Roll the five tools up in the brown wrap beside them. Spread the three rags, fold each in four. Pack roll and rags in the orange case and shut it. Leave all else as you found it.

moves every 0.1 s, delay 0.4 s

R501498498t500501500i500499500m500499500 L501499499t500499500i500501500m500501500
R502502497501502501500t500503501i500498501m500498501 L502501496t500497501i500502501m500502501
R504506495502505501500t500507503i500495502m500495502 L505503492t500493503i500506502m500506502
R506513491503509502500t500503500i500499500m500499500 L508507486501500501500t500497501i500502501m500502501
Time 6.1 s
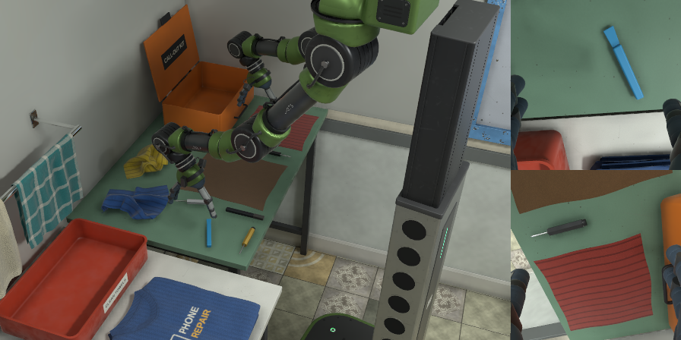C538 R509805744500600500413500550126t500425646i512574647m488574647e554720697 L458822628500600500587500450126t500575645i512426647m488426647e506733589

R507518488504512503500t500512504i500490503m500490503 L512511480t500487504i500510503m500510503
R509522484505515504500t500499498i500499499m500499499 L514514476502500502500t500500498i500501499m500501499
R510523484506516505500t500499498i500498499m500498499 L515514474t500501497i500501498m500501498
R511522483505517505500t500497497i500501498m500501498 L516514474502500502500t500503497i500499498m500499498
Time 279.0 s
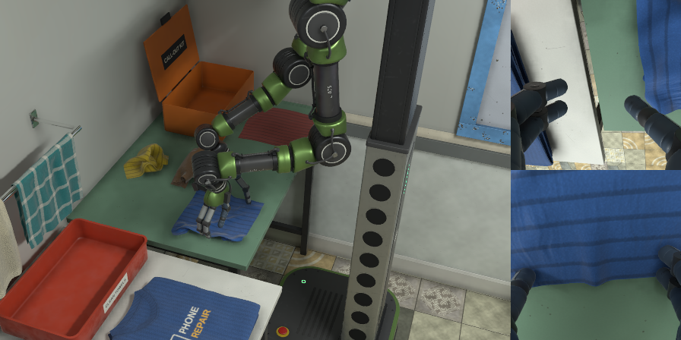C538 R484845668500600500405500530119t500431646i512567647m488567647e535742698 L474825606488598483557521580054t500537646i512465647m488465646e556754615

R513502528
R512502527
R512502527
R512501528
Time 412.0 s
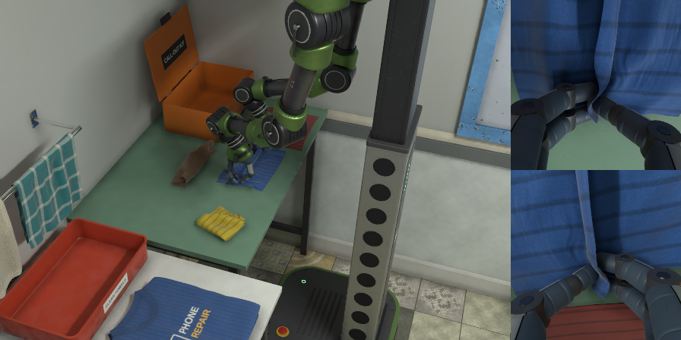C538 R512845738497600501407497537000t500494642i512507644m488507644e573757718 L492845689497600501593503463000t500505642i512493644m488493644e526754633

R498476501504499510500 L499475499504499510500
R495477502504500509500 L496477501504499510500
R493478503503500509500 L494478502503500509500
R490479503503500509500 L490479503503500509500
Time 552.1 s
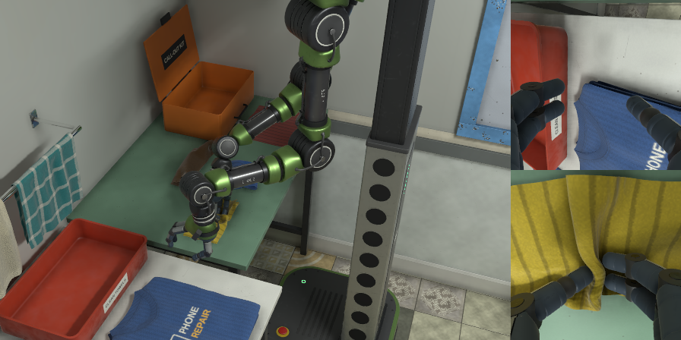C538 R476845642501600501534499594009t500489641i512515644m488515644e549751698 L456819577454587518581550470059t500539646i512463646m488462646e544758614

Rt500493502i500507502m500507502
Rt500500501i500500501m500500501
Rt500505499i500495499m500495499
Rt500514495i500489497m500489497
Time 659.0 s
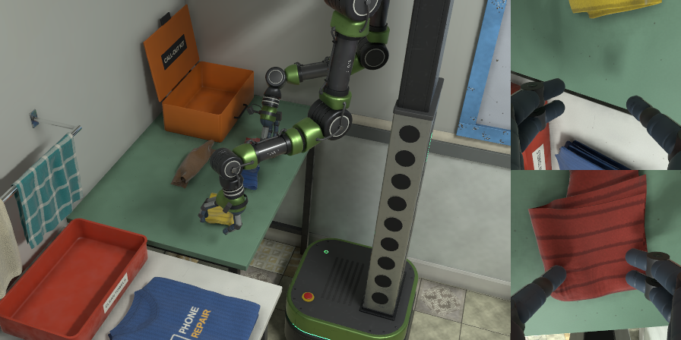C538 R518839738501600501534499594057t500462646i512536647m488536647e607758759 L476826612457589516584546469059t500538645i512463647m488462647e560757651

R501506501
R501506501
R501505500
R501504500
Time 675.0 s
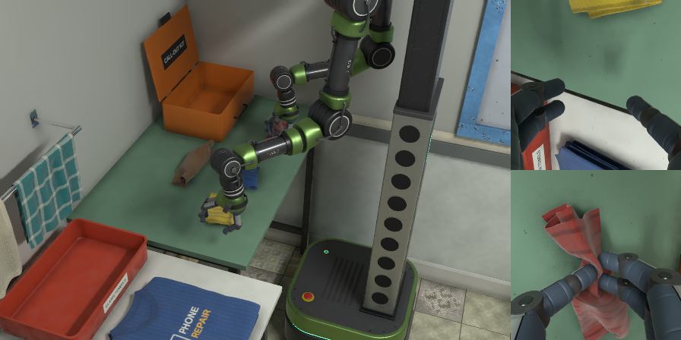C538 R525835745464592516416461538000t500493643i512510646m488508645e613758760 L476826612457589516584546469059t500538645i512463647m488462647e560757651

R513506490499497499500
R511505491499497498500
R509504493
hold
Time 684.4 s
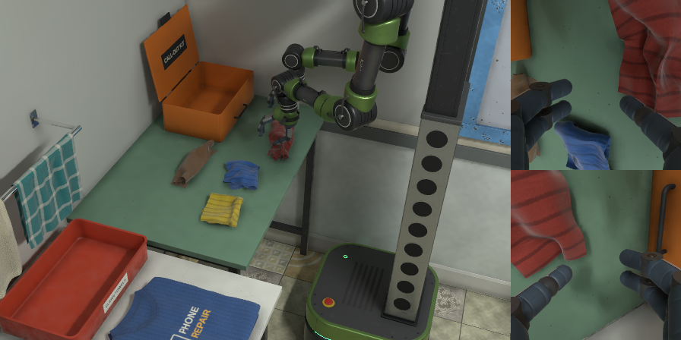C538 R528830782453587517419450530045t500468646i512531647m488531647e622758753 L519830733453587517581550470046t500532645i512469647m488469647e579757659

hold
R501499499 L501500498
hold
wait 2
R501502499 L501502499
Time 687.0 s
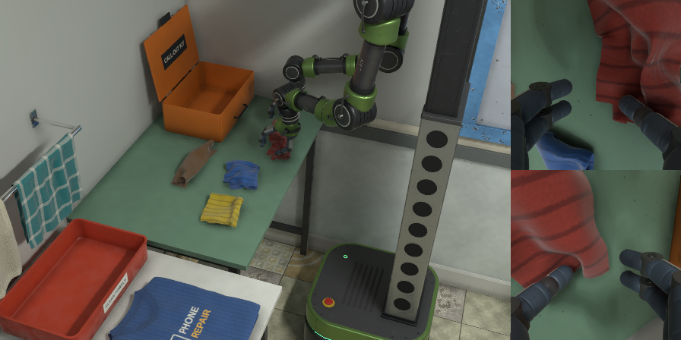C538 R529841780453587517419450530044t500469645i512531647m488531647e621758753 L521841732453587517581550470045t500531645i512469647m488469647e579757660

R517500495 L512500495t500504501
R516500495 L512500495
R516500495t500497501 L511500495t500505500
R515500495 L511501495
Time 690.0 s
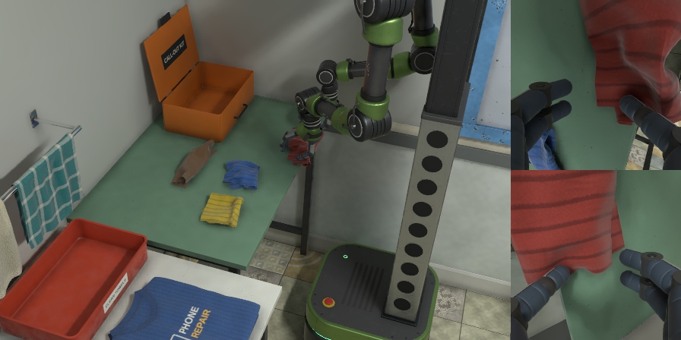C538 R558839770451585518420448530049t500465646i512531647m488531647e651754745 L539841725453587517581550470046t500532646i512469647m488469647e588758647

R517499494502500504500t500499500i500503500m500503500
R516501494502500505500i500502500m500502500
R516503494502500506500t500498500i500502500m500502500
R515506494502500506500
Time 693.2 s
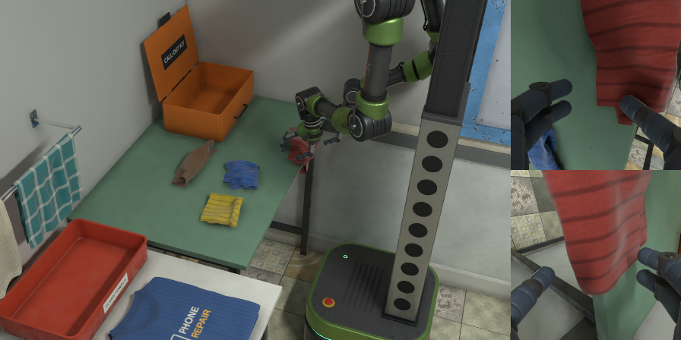C538 R567848767432569525435428524079t500451646i512547647m488547647e665749745 L539841725453587517581550470046t500532645i512469647m488469647e588758647

hold
hold
hold
hold
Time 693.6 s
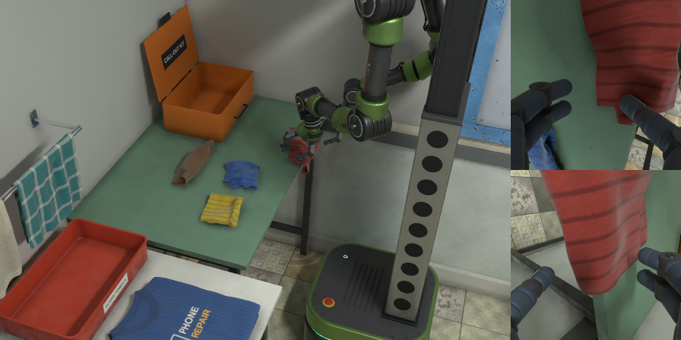C538 R567848767432569525435428524080t500451646i512548647m488548647e665749745 L539841725453587517581550470046t500532646i512469647m488469647e588758647

hold
Rt500499500i500501500m500501500
R498501500t500497500i500503500m500503500
R496502500t500496500i500504500m500504500
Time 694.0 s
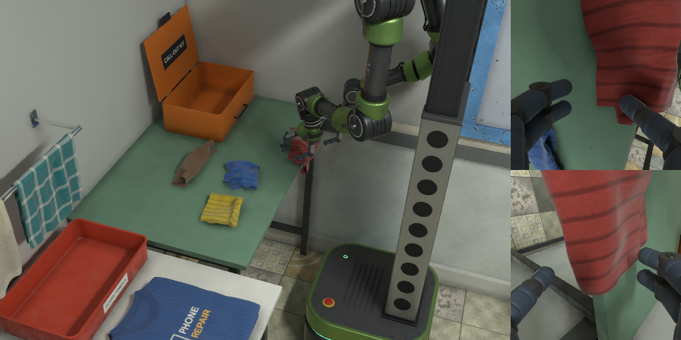C538 R567848767432569525435428524080t500451646i512548647m488548647e665749745 L539841725453587517581550470046t500532646i512469647m488469647e588758647

R493503501t500493500i500507500m500507500
R491504501t500496500i500504500m500504500
R489503502t500496500i500504500m500504500
R489502503i500503500m500503500
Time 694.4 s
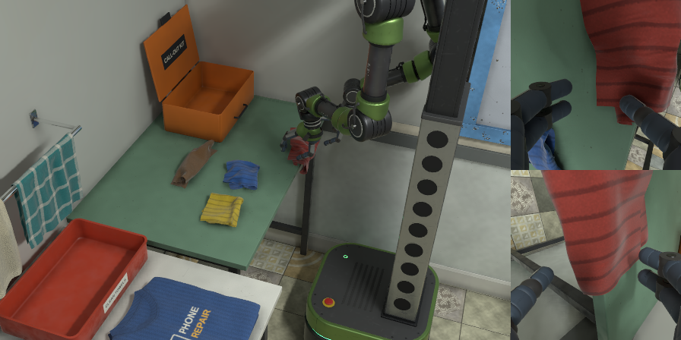C538 R567848767432569525435428524083t500449646i512549647m488549647e665749745 L539841725453587517581550470046t500532646i512469647m488469647e588758647

R489501504
R488500504t500498500
R489499504t500499500
R490498503
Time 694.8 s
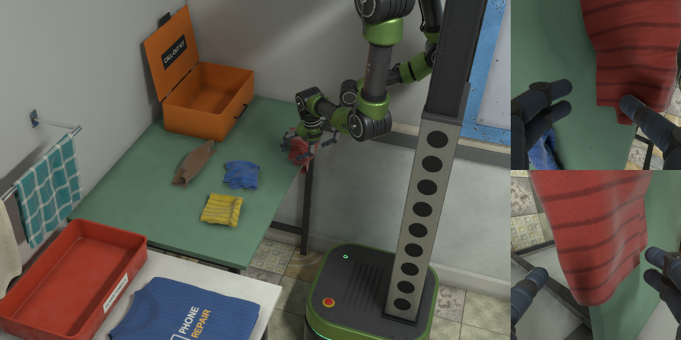C538 R564849767432569525435428524094t500444646i512555647m488555647e662751746 L539841725453587517581550470046t500532646i512469647m488469647e588758647

R493496502t500505500i500497500m500497500
R497493501t500503500m500498500
R501490499t500501500i500501500m500501500
R504489498t500504500i500497500m500497500
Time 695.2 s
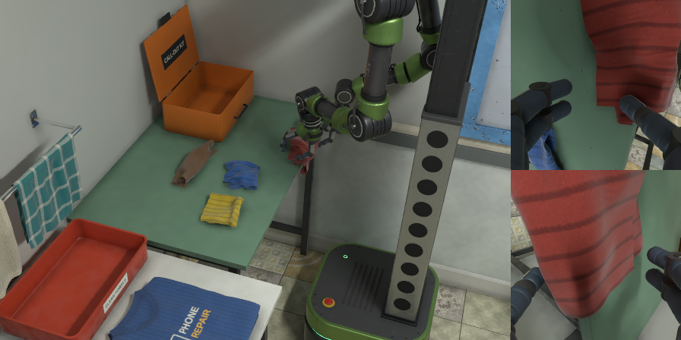C538 R559849769432569525435428524097t500442646i512556647m488556647e657752745 L539841725453587517581550470046t500532646i512469647m488469647e588758647

R506489498t500503500m500497500
R506489498t500508500i500492500m500492500
R508490497t500504500i500495500m500491500
R508490497t500507500i500492500
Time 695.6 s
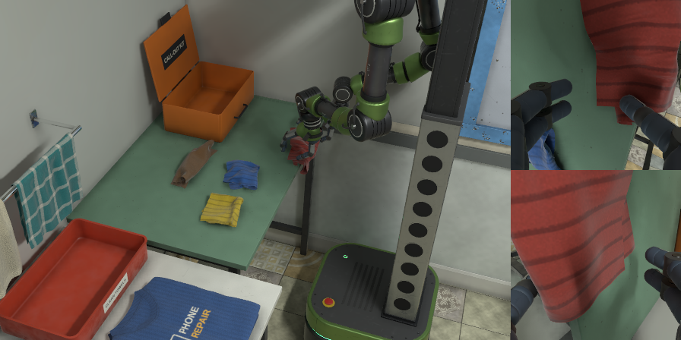C538 R559847769432569525435428524093t500445646i512555647m488555647e658752745 L539841725453587517581550470046t500532646i512469647m488469647e588758647

R507490497t500506500i500494500m500495500
R507490497i500497500m500498500
R505491497i500497500m500497500
R504493498t500505500i500490500m500490500
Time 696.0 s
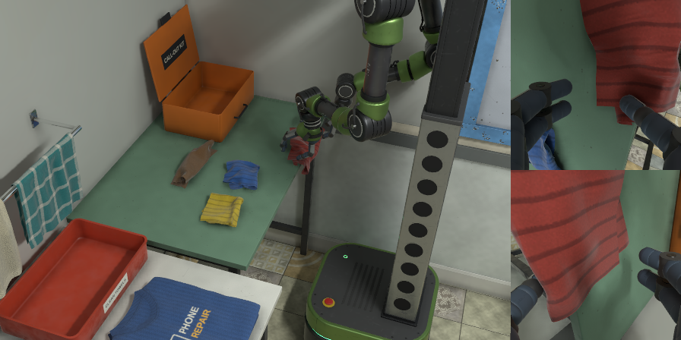C538 R561843768432569525435428524079t500452646i512548647m488547647e661751745 L539841725453587517581550470046t500532646i512469647m488469647e588758647

Ri500489500m500489500
Rt500505500i500495500m500495500
Rt500505500i500496500m500496500
Rt500502500i500499500m500499500
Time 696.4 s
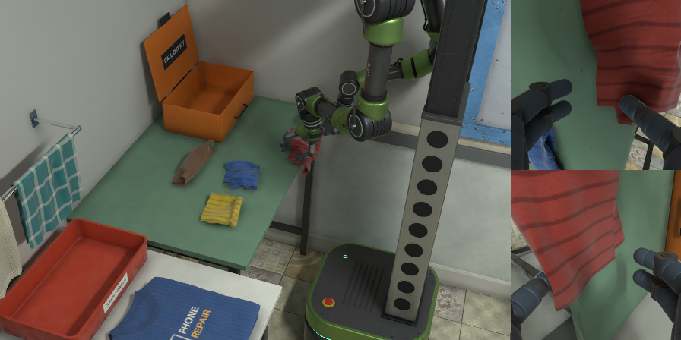C538 R563840767432569525435428524069t500457646i512543647m488543647e665749745 L539841725453587517581550470046t500532646i512469647m488469647e588758647

Rt500506499i500494499m500494499
Rt500501500i500499500m500499500
Rt500506499i500495499m500495499
Rt500500501i500501500m500501500
Rt500499500
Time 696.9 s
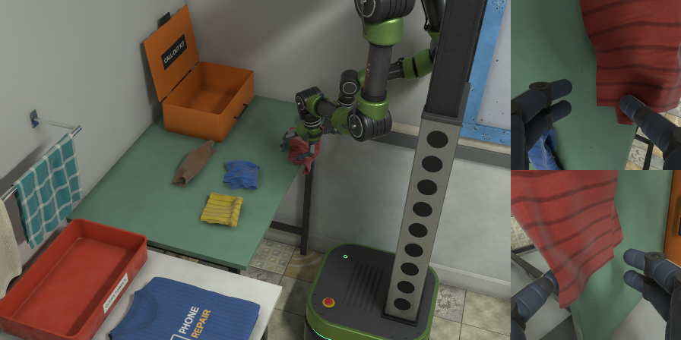C538 R563839767432569525435428524052t500464646i512533647m488533647e665749745 L539841725453587517581550470046t500532646i512469647m488469647e588758647

Rt500501500i500501500m500501500
Rt500501500
R499500500t500503500i500498500m500498500
R500501500t500505500i500496500m500495500
R501503500t500505500i500493500m500493500
R503504499t500505500i500496500m500495500
R504504498t500507500i500494500m500494500
R504504498t500502499i500496500m500497500
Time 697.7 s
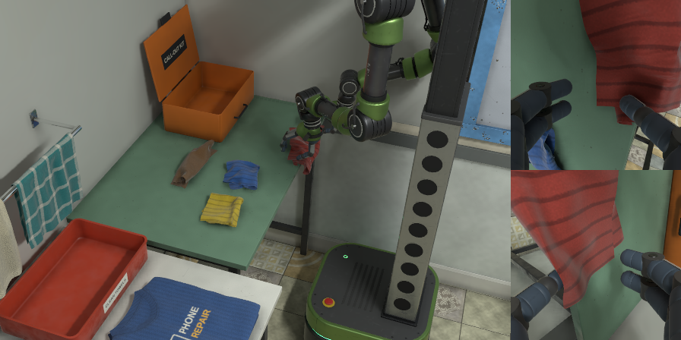C538 R563840767432569525435428524045t500468646i512531646m488531646e665749745 L539841725453587517581550470046t500532646i512469647m488469647e588758647

R505504498t500507498i500495499m500495499
R505504498t500506500i500496500m500495500
R505503498t500503501i500496501 Lt500504500
R505504498t500503501i500497501m500496501
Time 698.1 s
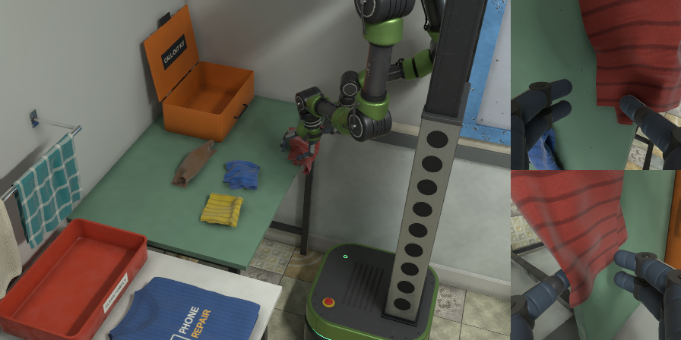C538 R564841767432569525435428524031t500476646i512524646m488524646e665749745 L539841725453587517581550470046t500532646i512469647m488469647e588758647

R505504497t500504500i500496500m500496500
R504503498t500505500i500495500m500495500
Rt500505500i500495500m500495500 L500501499t500504501
R501500499t500505500i500495500m500495500
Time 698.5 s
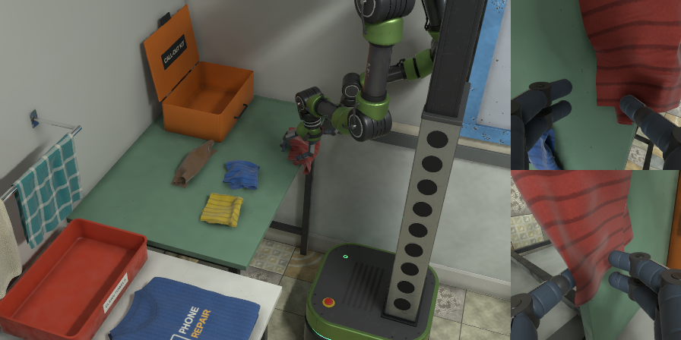C538 R566842767432569525435428524022t500480645i512520647m488519646e666749745 L539841725453587517581550470046t500532645i512469647m488469647e588758647

Rt500505500i500495500m500495500
Rt500505500i500495500m500495500
Rt500505500i500495500m500495500
Rt500505500i500495500m500495500
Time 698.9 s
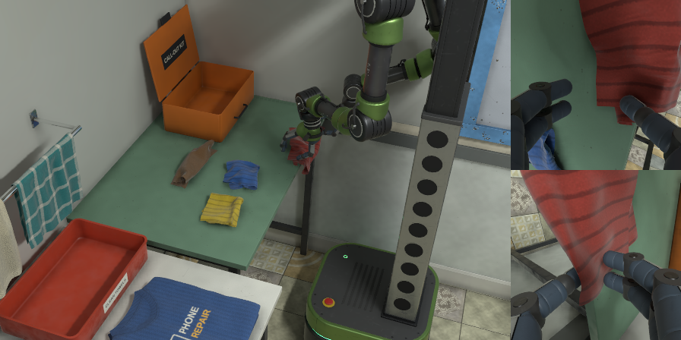C538 R567843766432569525435428524011t500486645i512515647m488514647e667748746 L539841725453587517581550470046t500532645i512469647m488469647e588758647

Rt500505500i500494500m500495500
Rt500505500i500494500m500494500
Rt500506499i500494499m500493499
Rt500506498i500495498m500494498
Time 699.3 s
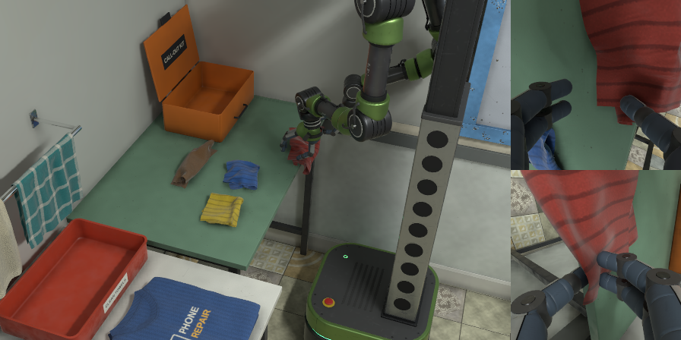C538 R567843766432569525435428524000t500492646i512509647m488508647e667748746 L539841725453587517581550470046t500532645i512469647m488469647e588758647

Rt500515492i500488494m500487494
Rt500523487i500482491m500482490 Lt500503501
Rt500525486i500480490m500480489
Rt500524486i500481490
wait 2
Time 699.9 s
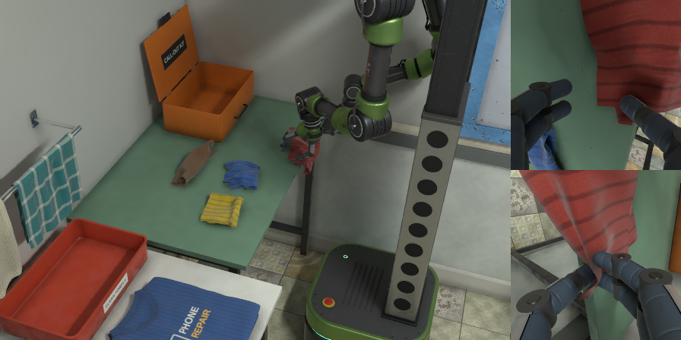C538 R567843766432569525435428524000t500493647i512506648m488506648e667748746 L539841725453587517581550470046t500532645i512469647m488469647e588758647

L497502500
L494502501
L489501502
L485501503
L484500503500500501500
L486497503500500502500
L492493502501500503500
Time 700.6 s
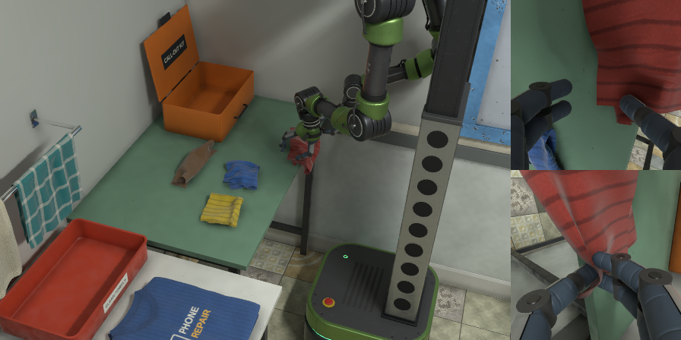C538 R567843766432569525435428524000t500494646i512505647m488506648e667748746 L538841725454587517582550470046t500532646i512469647m488469647e588758647

L497489501501500503500
L503487499501500503500t500499500
L507488497501500503500t500498499i500499499m500499499
L512491495501500504500
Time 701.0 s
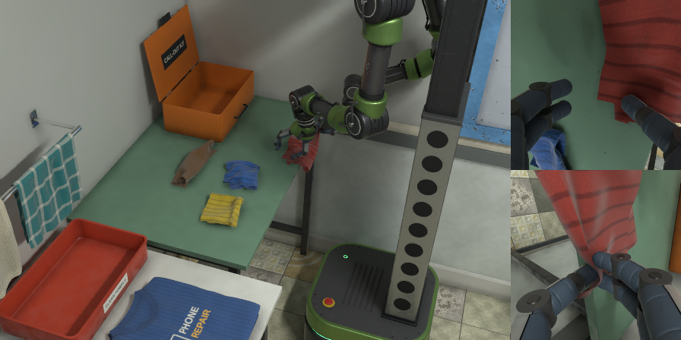C538 R567843766432569525435428524000t500494646i512505647m488506648e667748746 L533840726453586517581550470048t500534646i512469647m488469647e586758650

L514493495501500504500m500499500
L516495494502500504500i500499500
L516496494502500503500t500501500i500499500m500499500
L517496494502500503500m500499500
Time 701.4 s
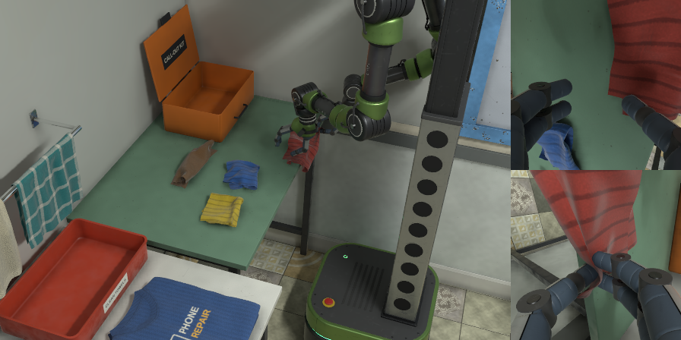C538 R567843766432569525435428524000t500494646i512505647m488506648e667748746 L535835726449584519579554471047t500533646i512469646m488469646e588758646

L517496494501500503500t500502500i500498500m500498500
L517498493501500504500
L516500494501500504500t500503500i500497500m500498500
L516502494501500504500t500502500m500498500
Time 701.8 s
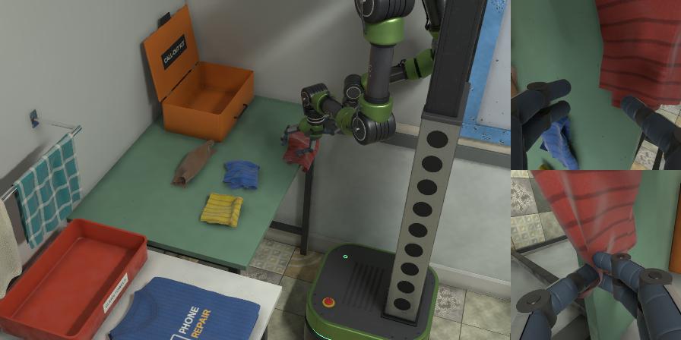C538 R567843766432569525435428524000t500494646i512505647m488506648e667748746 L540834724446582520577558472048t500533645i512468646m488468646e590758642

L516503494501500503500t500503500i500497500m500497500
L516503494502500503500
L517504493502500503500t500503500i500497500m500497500
L516505494502501504500t500502500
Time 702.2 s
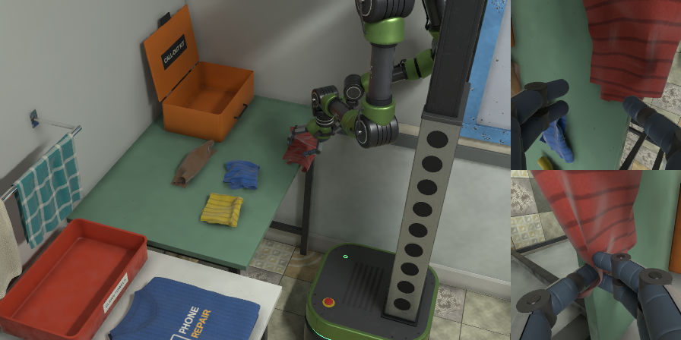C538 R567843766432569525435428524000t500494646i512505647m488506648e667748746 L545833722442579521574561473052t500535645i512466646m488466646e591757636

L515506494t500504500i500496500m500496500
L510509496501500503500
L506512498501500503500t500504500i500496500m500496500
L503515499501500504500t500504500i500495500m500495500
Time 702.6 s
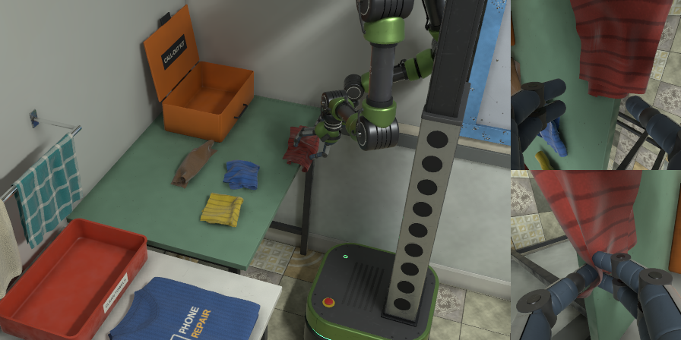C538 R567843766432569525435428524000t500494646i512505647m488506648e667748746 L552835719439576523571565474059t500539645i512463646m488463646e591756631

L501516500501500503500
L500514500501500502500t500504500i500496500m500496500
L500511500501500502500
L500506500
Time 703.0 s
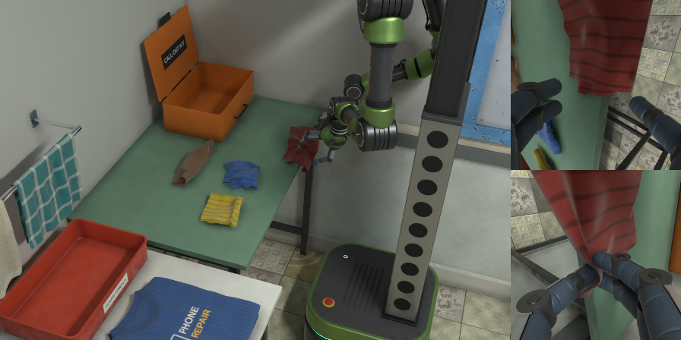C538 R567843766432569525435428524000t500494646i512505647m488506648e667748746 L554838718436573524569568475066t500542645i512459646m488459646e590756629

hold
hold
hold
hold
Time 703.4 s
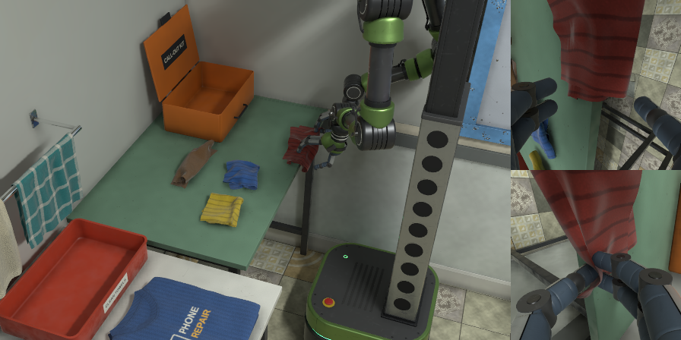C538 R567843766432569525435428524000t500494646i512505647m488506648e667748746 L554843718434571524566571475074t500546645i512455646m488455647e589756631

hold
L500500500
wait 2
L499502501t500502500i500498500m500498500
L498504502t500504500i500496500m500496500
L497507503t500506500i500494500m500494500
R501500501 L497510504500500501500t500503500i500496500m500496500
L496511504t500506500i500493500m500493500
L495511505501500501500t500504500i500496500m500496500
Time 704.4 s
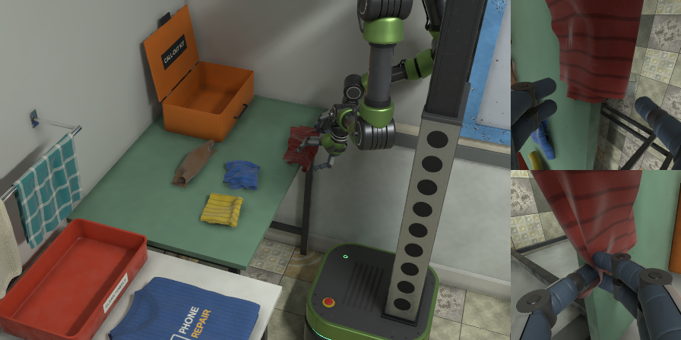C538 R567843766432569525435428524000t500494646i512505647m488506648e667748746 L554843719433571525566571475076t500548645i512454646m488454647e589756632

L493509504t500505500i500495500m500495500
R500499500 L491508504t500504500
L490506504t500504500i500496500m500496500
L489505504
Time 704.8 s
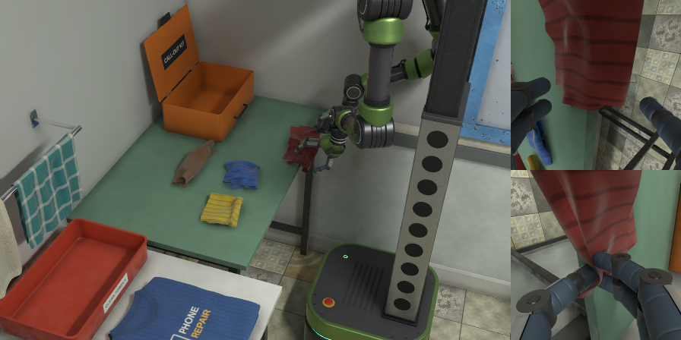C538 R567843766432569525435428524000t500494646i512505647m488506648e667748745 L553846720433570525566571475087t500552645i512449646m488449647e589757634

R501500501 L488504504t500501500
L488502504
L488500504
L488500504
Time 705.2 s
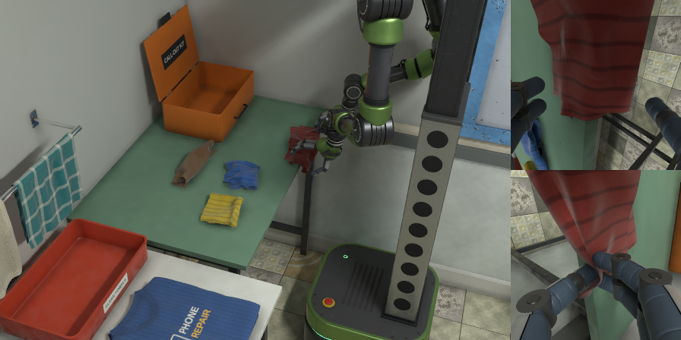C538 R567843766432569525435428524000t500494646i512505647m488506648e667748745 L550849722433570525565572476097t500558646i512444646m488444647e589757637

L488499504
L489499504i500501500
R500500501 L492496503t500496501i500504501m500503501
L496493501t500497500i500504500m500503500
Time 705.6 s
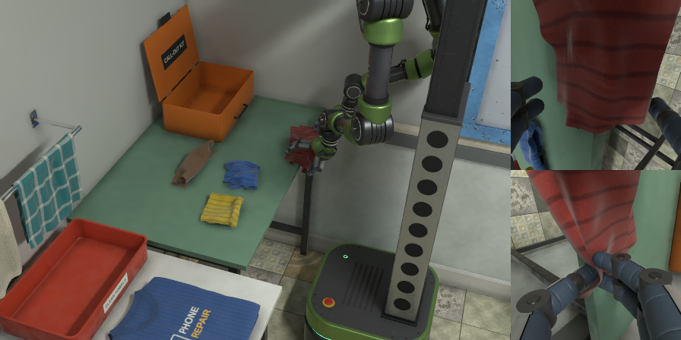C538 R567843767432569525435428524000t500494646i512505647m488506648e667748745 L545850724433570525565572476100t500559646i512442646m488442647e589757641

L500490500t500496500i500503500
L503488499t500490500i500508500m500508500
R501499500 L505488498t500496500i500504500m500504500
L507488497t500496500i500505500m500504500
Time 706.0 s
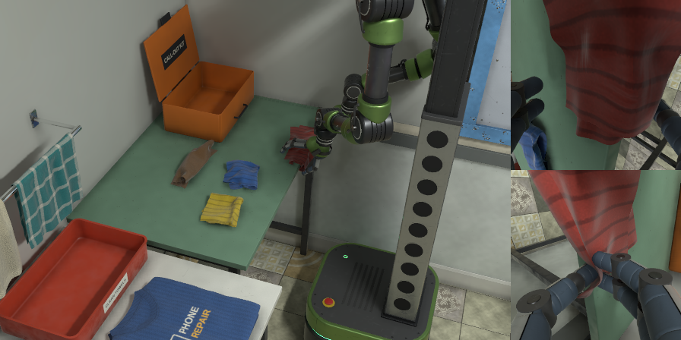C538 R567843767432569525435428524000t500494646i512505647m488506648e667748745 L542850725433570525565572476098t500558646i512443647m488443647e589758642

L508489497t500496500i500505500m500504500
L508489497t500492500i500508500m500508500
R500500500 L507489497t500490500i500505500m500511500
L507490497t500493500i500508500m500511500
